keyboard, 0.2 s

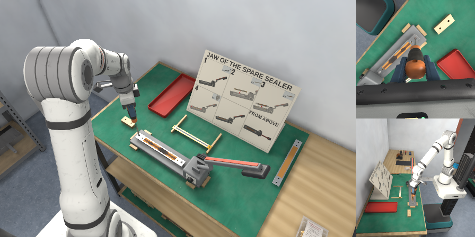R -200 761 653, 5 100 1, -26 0 97, 31. Base. Camera 978, -2 78 62, 100 3 0

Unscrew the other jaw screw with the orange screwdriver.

> q25 x9
